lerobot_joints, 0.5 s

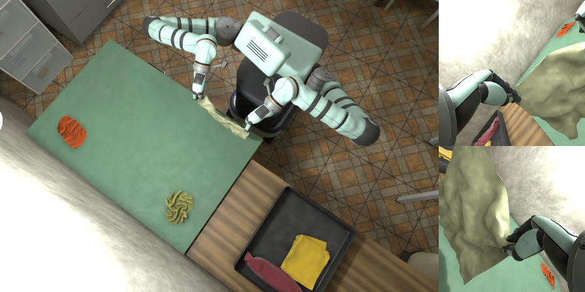R joints 110 80 -37 140 114 -112 107, 493 -137 181, 24 6 -97, 93 26 25, 0, tips 12 27 104, 17 36 103, 4 35 104. L joints 151 79 -75 130 112 -94 102, 504 93 254, 30 -9 -95, -91 26 -31, 0, tips 10 -44 102, 17 -33 102, 2 -44 106. Torso joints 38. Base. Camera 823 202 1245, -20 -15 -97, -57 82 -1
{"right_j1.pos": 110.4, "right_j2.pos": 79.6, "right_j3.pos": -36.9, "right_j4.pos": 139.7, "right_j5.pos": 114.2, "right_j6.pos": -111.6, "right_j7.pos": 107.3, "right_grip.pos": 0, "right_thumb_x.pos": 12.5, "right_thumb_y.pos": 27.1, "right_thumb_z.pos": 103.7, "right_index_x.pos": 17.4, "right_index_y.pos": 36.4, "right_index_z.pos": 103.4, "right_middle_x.pos": 3.6, "right_middle_y.pos": 35.2, "right_middle_z.pos": 103.9, "left_j1.pos": 151.3, "left_j2.pos": 79.2, "left_j3.pos": -74.6, "left_j4.pos": 129.6, "left_j5.pos": 112.2, "left_j6.pos": -93.9, "left_j7.pos": 101.9, "left_grip.pos": 0, "left_thumb_x.pos": 9.8, "left_thumb_y.pos": -43.8, "left_thumb_z.pos": 102.0, "left_index_x.pos": 16.9, "left_index_y.pos": -33.2, "left_index_z.pos": 101.8, "left_middle_x.pos": 2.1, "left_middle_y.pos": -43.6, "left_middle_z.pos": 105.8, "t1.pos": 38.1, "forward.pos": 0.0, "left.pos": 0.0, "turn_left.pos": 0.0}

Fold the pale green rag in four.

{"right_j1.pos": 102.8, "right_j2.pos": 77.2, "right_j3.pos": -38.7, "right_j4.pos": 138.8, "right_j5.pos": 103.4, "right_j6.pos": -108.9, "right_j7.pos": 105.4, "right_grip.pos": 0, "right_thumb_x.pos": 16.5, "right_thumb_y.pos": 58.6, "right_thumb_z.pos": 87.6, "right_index_x.pos": 14.2, "right_index_y.pos": 16.6, "right_index_z.pos": 90.5, "right_middle_x.pos": 4.4, "right_middle_y.pos": 27.0, "right_middle_z.pos": 97.7, "left_j1.pos": 144.7, "left_j2.pos": 77.6, "left_j3.pos": -76.7, "left_j4.pos": 129.7, "left_j5.pos": 102.6, "left_j6.pos": -90.9, "left_j7.pos": 103.3, "left_grip.pos": 0, "left_thumb_x.pos": 17.4, "left_thumb_y.pos": -70.3, "left_thumb_z.pos": 85.2, "left_index_x.pos": 14.7, "left_index_y.pos": -18.2, "left_index_z.pos": 91.9, "left_middle_x.pos": 4.5, "left_middle_y.pos": -30.8, "left_middle_z.pos": 98.5, "t1.pos": 38.0, "forward.pos": -0.1, "left.pos": -0.2, "turn_left.pos": 0.0}
